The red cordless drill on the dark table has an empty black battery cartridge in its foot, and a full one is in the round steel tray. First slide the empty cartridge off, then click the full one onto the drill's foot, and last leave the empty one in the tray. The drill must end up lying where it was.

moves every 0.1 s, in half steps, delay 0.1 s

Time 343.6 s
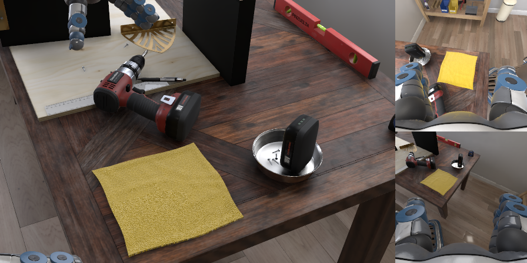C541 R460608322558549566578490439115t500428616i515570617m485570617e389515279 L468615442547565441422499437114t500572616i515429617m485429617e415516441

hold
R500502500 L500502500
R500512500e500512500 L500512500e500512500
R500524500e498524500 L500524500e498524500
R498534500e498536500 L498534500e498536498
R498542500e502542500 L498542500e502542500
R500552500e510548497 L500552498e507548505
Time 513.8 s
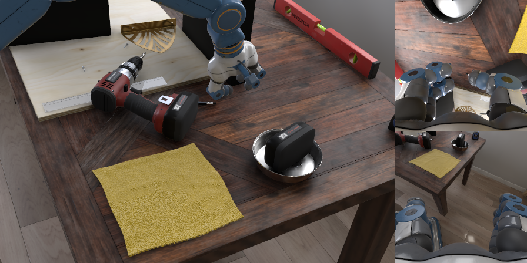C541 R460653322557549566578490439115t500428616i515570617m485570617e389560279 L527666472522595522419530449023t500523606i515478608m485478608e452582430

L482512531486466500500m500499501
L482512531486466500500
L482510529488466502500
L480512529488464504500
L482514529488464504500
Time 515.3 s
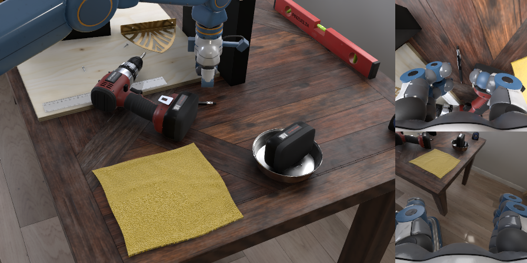C541 R460653322557549566578490439115t500428616i515570617m485570617e389560279 L512677496501600502504502400025t500525608i515477609m485477609e456602445

L493504509498488502500
L497502505500494502500
L498500502500498500500
hold
hold
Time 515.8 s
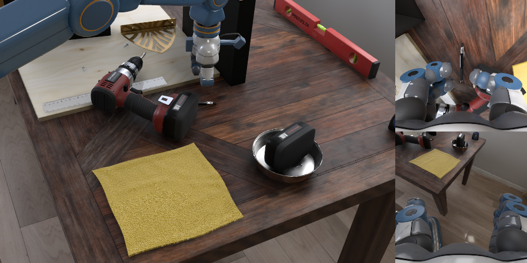C541 R460653322557549566578490439115t500428616i515570617m485570617e389560279 L511678498500600500512500401025t500525608i515477609m485477609e455606447

hold
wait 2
L500516498500494500500
L502534498500488500500
L502546500500490500500
L500552502500492500500
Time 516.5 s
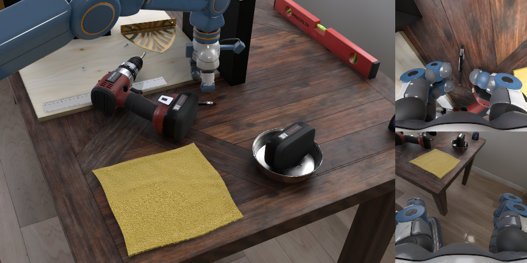C541 R460653322557549566578490439115t500428616i515570617m485570617e389560279 L511682498500600500517500401025t500525608i515477609m485477609e456608447

L500552500
L500550500
L500534500
L500518500
L500510500
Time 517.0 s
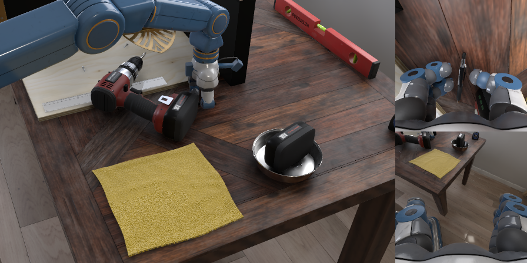C541 R460653322557549566578490439115t500428616i515570617m485570617e389560279 L511694498500600500520500402025t500525608i515477609m485477609e457615448

L498510500
L500508500
L500506500
hold
hold
Lt500496500i500505500m500505500
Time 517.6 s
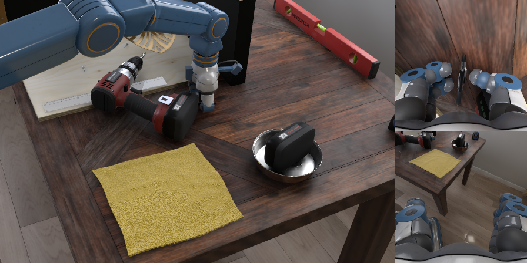C541 R460653322558549566578490439115t500428616i515570617m485570617e389560279 L511697498500600500520500402025t500524608i515477609m485477609e458617448

hold
Lt500496500m500505500
Lt500496500i500505500m500505500
Lt500496501i500505500m500505500
Lt500496501i500505500m500505500
Lt500496501i500505501m500506501
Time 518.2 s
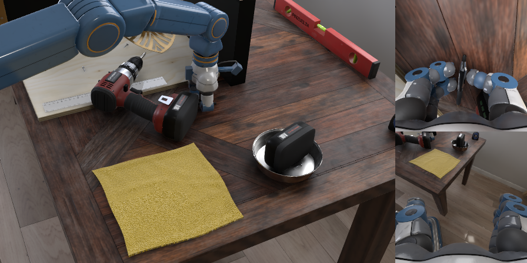C541 R460653322557549566578490439115t500428616i515570617m485570617e389560279 L511697498500600500520500402014t500519607i515483609m485483610e457617448

Lt500495500i500506502m500507502
Li500507502
Lt500501500i500507501m500500499
Lt500500499i500503499m500499498
L500504498t500497498i500501498m500502498
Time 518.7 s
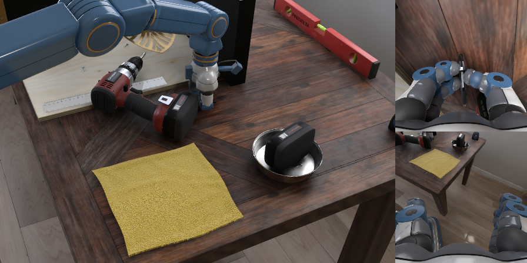C541 R460653322558549566578490439115t500428616i515570617m485570617e389560279 L511696498500600500520500402003t500515608i515490612m485489612e457617448

Lt500495497m500504499
Lt500496498
L500498500m500503499
L500492500
L500486500i500502499
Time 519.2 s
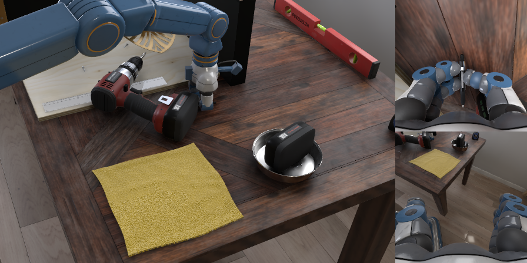C541 R460653322557549566578490439115t500428616i515570617m485570617e389560279 L511697498500600500520500402002t500514607i515489611m485489611e457617448

L500482500
L500482500t500499500i500502499
L500482500
L500482500
L500482500m500502500
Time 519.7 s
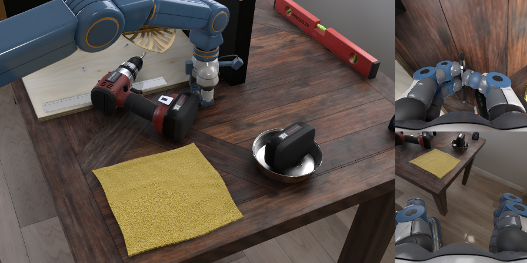C541 R460653322557549566578490439115t500428616i515570617m485570617e389560279 L511692498500600500520500402000t500513607i515491610m485490610e457614448

L498484500
L498490500
L500494500
Li500502500
Lt500499499m500501500
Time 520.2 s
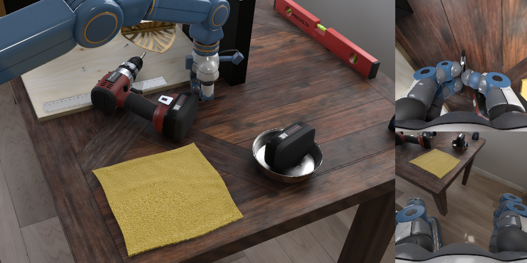C541 R460653322557549566578490439115t500428616i515570617m485570617e389560279 L511689498500600500520500402000t500512607i515491610m485492610e457612448

Lt500499501i500500502m500500501
Lt500496501i500502500m500502500
Li500502500
Lt500500499i500501500m500500501
Lt500502499i500498500m500498500
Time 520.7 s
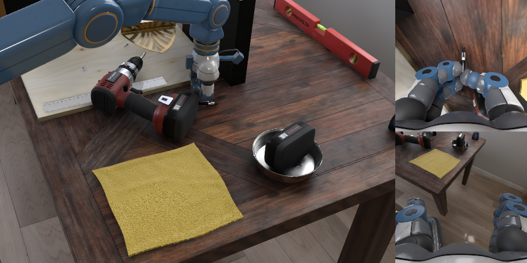C541 R460653322557549566578490439115t500428616i515570617m485570617e389560279 L511689498500600500520500402000t500510608i515493611m485493611e457612448

Lt500507500i500493500m500493500
Lt500511501i500487500m500488499
Lt500512501i500487499m500485501
Lm500489499
hold
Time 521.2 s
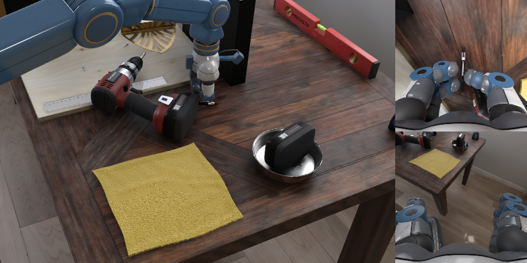C541 R460653322557549566578490439115t500428616i515570617m485570617e389560279 L511689498500600500520500402010t500518608i515485610m485485610e457612448

Lm500497499
hold
L500502500
L500508500500504500500
L500514498500506500500
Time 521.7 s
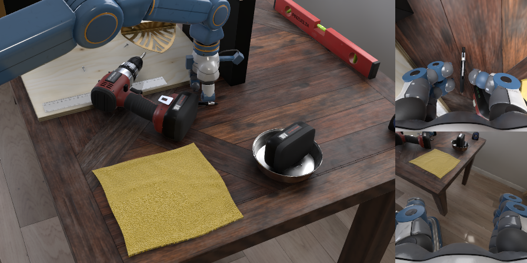C541 R460653322557549566578490439115t500428616i515570617m485570617e389560279 L511689498500600500519500402022t500523608i515479610m485479610e457612448

L500520498500506500500
L502520498500506500500
L502518498500506500500
L500514498
L500510500
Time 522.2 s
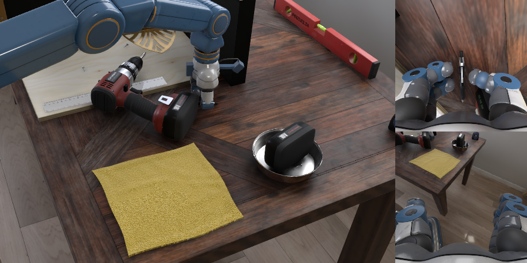C541 R460653322557549566578490439115t500428616i515570617m485570617e389560279 L512694497500600500514500401022t500523608i515479610m485478610e457615448

L500508500
L500508500
L500506500
L500506500
L500506500
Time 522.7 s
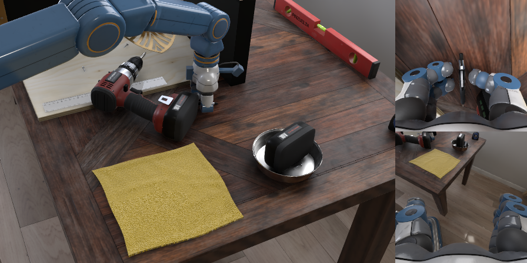C541 R460653322557549566578490439115t500428616i515570617m485570617e389560279 L512697497500600500514500401022t500523608i515479610m485478610e458617448

L500508500
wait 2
Lt500499501i500503500m500503500
Lt500496501i500505500m500505500
Li500505500m500505500
Lt500496501i500506500m500505500
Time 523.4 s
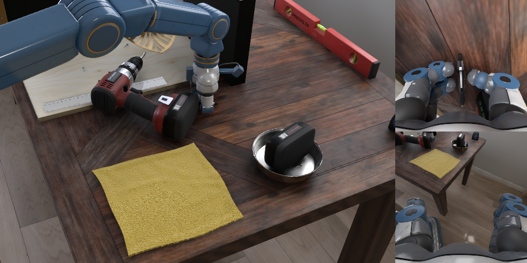C541 R459653322558549566578490439115t500428616i515570617m485570617e389560279 L512697497500600500514500401017t500521607i515481610m485481610e458617448

Lt500496501i500506500m500506500
Lt500496501i500507502m500506501
Lt500496501i500507502m500507502
Lt500496501i500507501m500507501
Lt500500501i500504500m500506500
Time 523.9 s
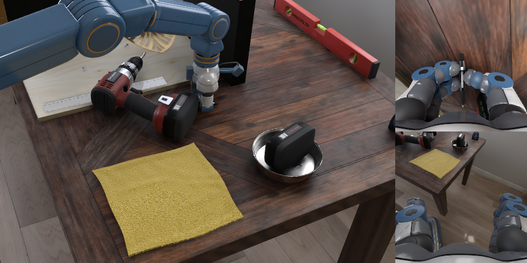C541 R459653322558549566578490439115t500428616i515570617m485570617e389560279 L512697498500600500514500401004t500515608i515489611m485488611e458617448

Lt500499499i500500499m500501499
Lt500497497i500501497m500501497
Li500501498
Lt500498498
hold
hold
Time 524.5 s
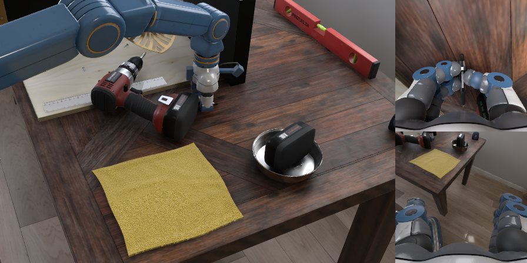C541 R459653322558549566578490439115t500428616i515570617m485570617e389560279 L512697498500600500514500401003t500515607i515490610m485489610e458617448

L498504500
L498498498
L498494498
L500490500
L500486500m500502499
L498484500
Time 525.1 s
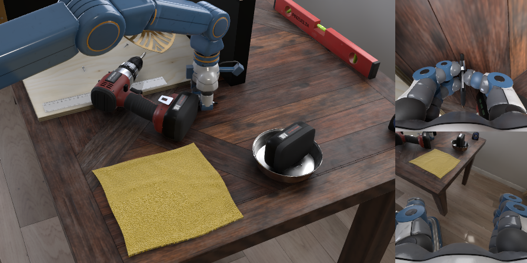C541 R460653322557549566578490439115t500428616i515570617m485570617e389560279 L512695497500600500514500401003t500515607i515490611m485489610e458616448

L498482500
L500482500
L500480500
L500480500
L500484500
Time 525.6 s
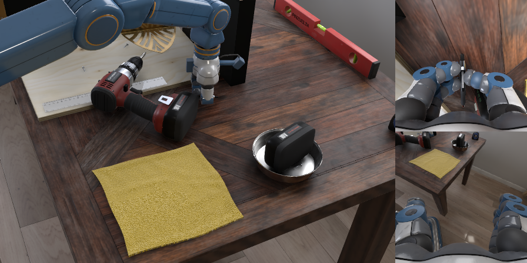C541 R460653322557549566578490439115t500428616i515570617m485570617e389560279 L512690497500600500514500401003t500515607i515490611m485489610e457613448

L500488500
L500492502
hold
L498498500
hold
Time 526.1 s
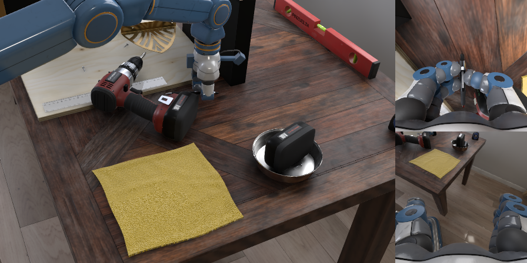C541 R460653322557549566578490439115t500428616i515570617m485570617e389560279 L512688498500600500514500401003t500515607i515490611m485489610e457612448

hold
hold
L499498510
L499498520
L494498529
L491496536502502500500
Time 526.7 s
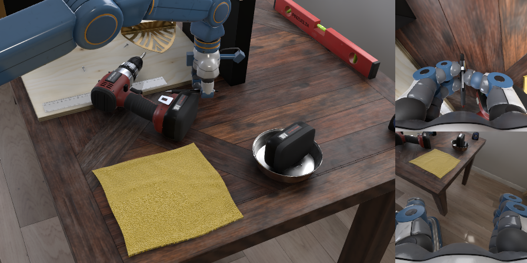C541 R460653322557549566578490439115t500428616i515570617m485570617e389560279 L512688500500600500514500401003t500515607i515490611m485489610e456614449

L479496541508502501500
L469498541510502501500
L465498541512504500500
L467500541512504500500
L471500538510502501500
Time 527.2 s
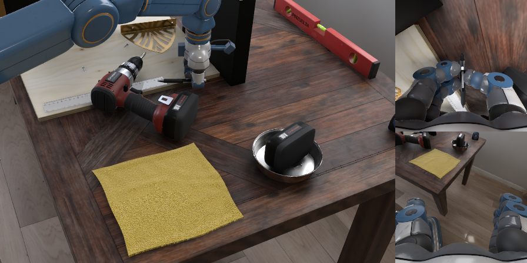C541 R460653322557549566578490439115t500428616i515570617m485570617e389560279 L505687510499600507511507401003t500515607i515490611m485489610e454614452

L474504534510502503500
L480508531508502501500
L484510527506500501500
L485512524506500501500
L489512520
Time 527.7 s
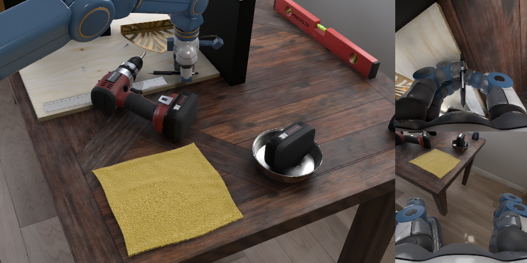C541 R460653322557549566578490439115t500428616i515570617m485570617e389560279 L499689519498599515510515402003t500515607i515490611m485489610e452614454

L493510511
L497510505
L498510500
L500510500
L500508500
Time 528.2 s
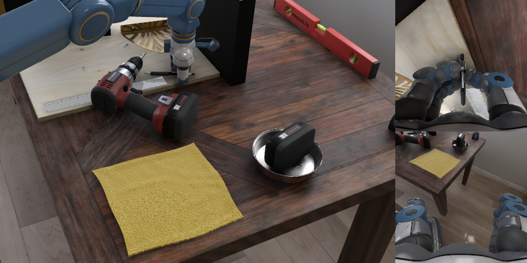C541 R460653322557549566578490439115t500428616i515570617m485570617e389560279 L497692522498599517509517402003t500515607i515490611m485489610e451616456

L500506500
hold
hold
hold
hold
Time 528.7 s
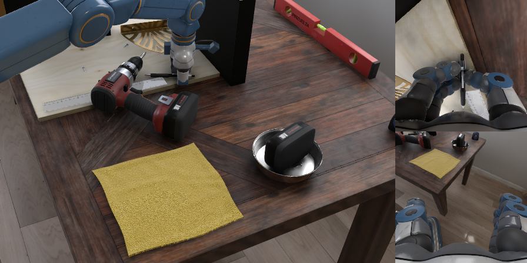C541 R460653322558549566578490439115t500428616i515570617m485570617e389560279 L497693522498599517510517402003t500515607i515490611m485489610e451617456

Lt500499500m500501500
Li500501500
Lt500501500i500499499m500499499
Lt500502500i500498498m500498499
Lt500503500i500497499m500497499
Lt500503500i500496499m500497499
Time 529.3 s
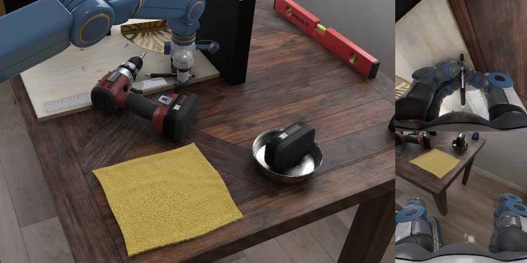C541 R460653322557549566578490439115t500428616i515570617m485570617e389560279 L498693522498599517510517402005t500516607i515489610m485488610e451617456

Lt500507500i500492499m500493499
Lt500511501i500490500m500491500
Lt500512501
Lt500511502
Lt500509502
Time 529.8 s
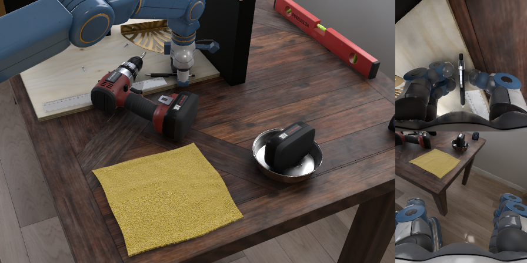C541 R460653322558549566578490439115t500428616i515570617m485570617e389560279 L497693522498599517510517402022t500524606i515480609m485480609e451617456

L500500500
L500498498t500506503
L500494498t500504503
L500486500
L500474502t500496501
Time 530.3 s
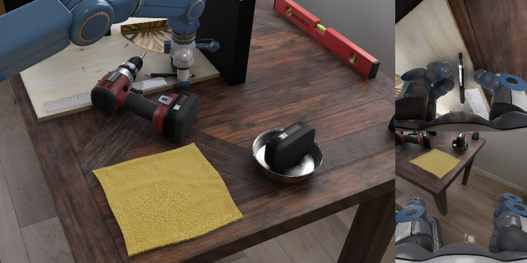C541 R460653322557549566578490439115t500428616i515570617m485570617e389560279 L497692522498599517509517402030t500531609i515478610m485478610e451616456

L500462500t500494499
L495450495t500493499
L493440491
L493442491
L493452493
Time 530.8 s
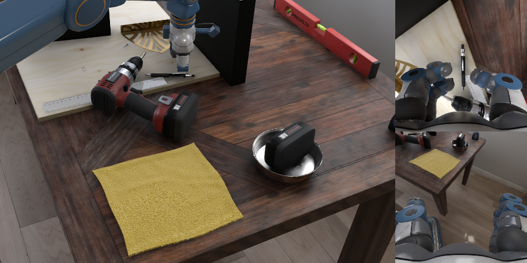C541 R460653322558549566578490439115t500428616i515570617m485570617e389560279 L497680521498599517510517402024t500525608i515478610m485478610e451607454

L495474497
hold
hold
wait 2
L493508505
L484520512500502500500
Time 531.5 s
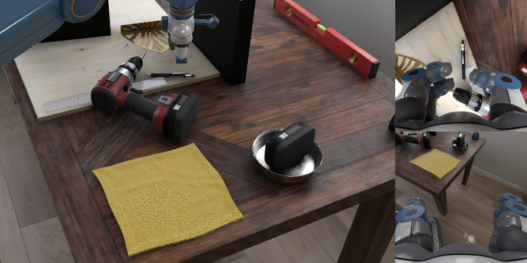C541 R460653322557549566578490439115t500428616i515570617m485570617e389560279 L496675520498599517510517402024t500524608i515478610m485478610e450603453

L474528518
L471532520500502500500
L469536523
L471536522500502500500
L480530515
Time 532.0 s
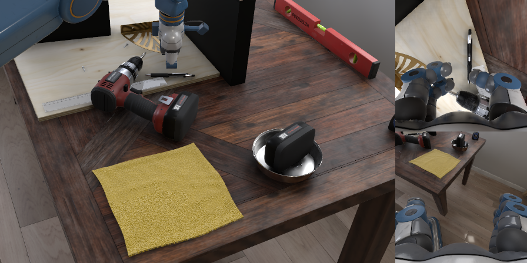C541 R460653322557549566578490439115t500428616i515570617m485570617e389560279 L489683525498599517508517402024t500524608i515478610m485478610e448605456

L491522507
L496516503
L500514500
L500512500
L500508500
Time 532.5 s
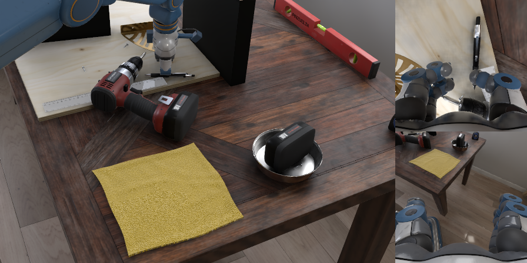C541 R460653322557549566578490439115t500428616i515570617m485570617e389560279 L487689527498599517507517402024t500524608i515478610m485478610e447608458

L500504500
L500504500
L500504500t500501500
hold
hold
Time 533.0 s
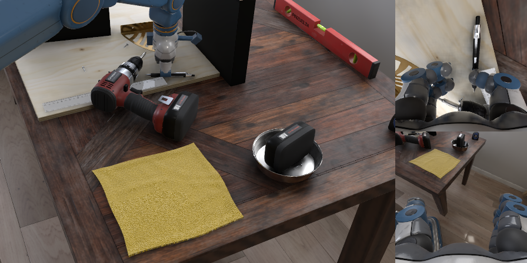C541 R460653322558549566578490439115t500428616i515570617m485570617e389560279 L487690527498599517507517402022t500523607i515478610m485478610e447609458

Lt500502501
hold
hold
L500502502t500503502
L501502504
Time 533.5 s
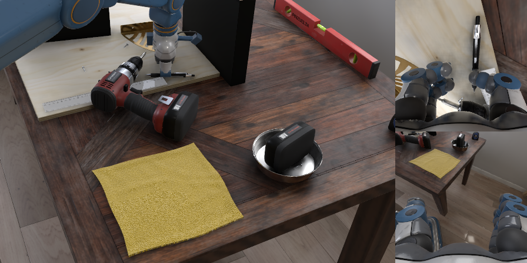C541 R460653322557549566578490439115t500428616i515570617m485570617e389560279 L487690527498599517507517402023t500523607i515478610m485478610e447609458

L499502506
L499502508
L499504510
L499504510
L497504508
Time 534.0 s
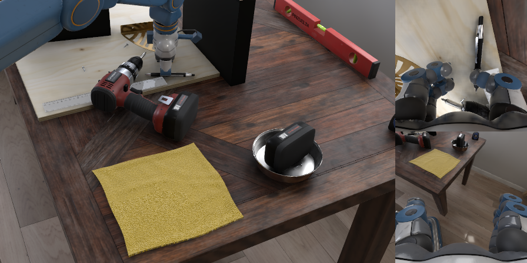C541 R460653322557549566578490439115t500428616i515570617m485570617e389560279 L487690529498599517507517402024t500524608i515478610m485478610e447611459

L499504508
L499502506
hold
hold
hold
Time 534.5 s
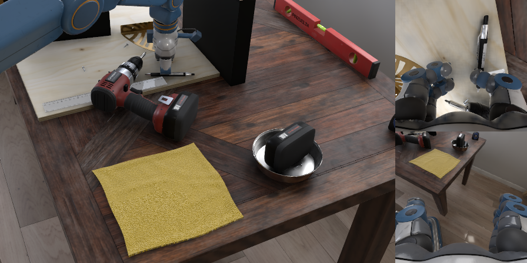C541 R460653322557549566578490439115t500428616i515570617m485570617e389560279 L486691530498599517507517402025t500525608i515478610m485478610e446613460

hold
Lt500500499
Lt500499500
hold
L500500498
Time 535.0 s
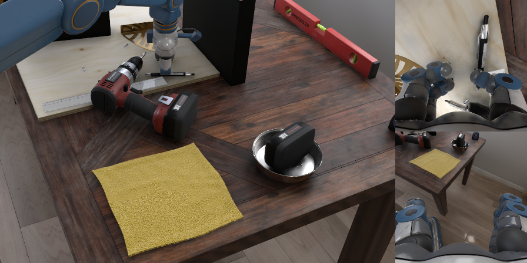C541 R460653322557549566578490439115t500428616i515570617m485570617e389560279 L486691530498599517507517402024t500525608i515478610m485478610e446613460

L499496496
L500494498
L500488500
L500484500t500502500i500498500m500498500
L500478500t500508500i500492500m500492500
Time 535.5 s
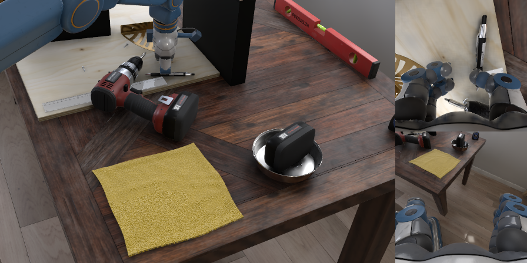C541 R460653322557549566578490439115t500428616i515570617m485570617e389560279 L486689530498599517507517402024t500524608i515478610m485478610e446612460

L502474498t500513501i500487501m500487501
L503462494502500500500t500516504i500483504m500483504
L506452487506500499500t500513503
L513444476508500501500
L519444465510500501500i500496501
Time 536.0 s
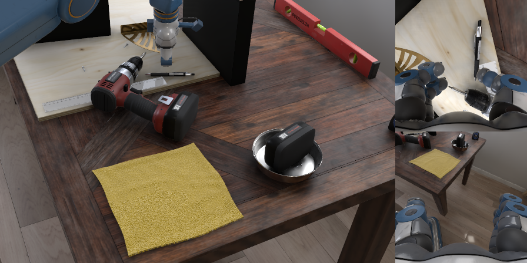C541 R460653322557549566578490439115t500428616i515570617m485570617e389560279 L487681529499598519507519402052t500538611i515463613m485464612e446604457

L521444461512500500500
L519446463512500502500
L516456470508500501500
L513470478506500501500
L507482489504500501500
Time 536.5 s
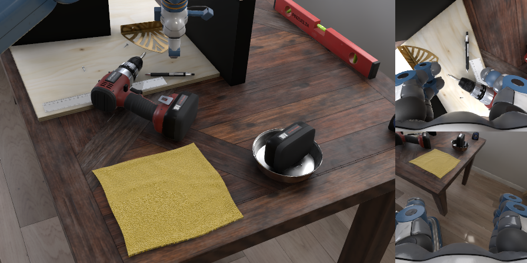C541 R460653322558549566578490439115t500428616i515570617m485570617e389560279 L492666519498596529507529405060t500542612i515460614m485460613e448590446

L503490494
hold
hold
hold
hold
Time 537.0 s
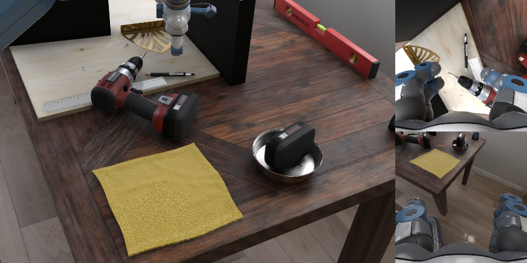C541 R460653322557549566578490439115t500428616i515570617m485570617e389560279 L493664517498595531507531405060t500542612i515460614m485460614e448588444

hold
L500500500
hold
hold
L500500500
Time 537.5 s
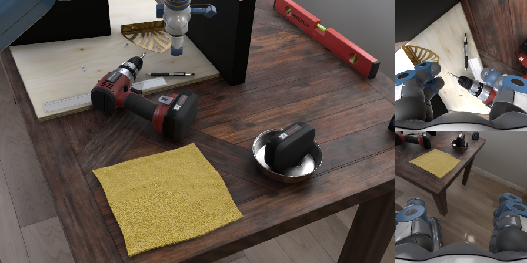C541 R460653322557549566578490439115t500428616i515570617m485570617e389560279 L493664517498595531507531405060t500542612i515460614m485460614e448588444

done
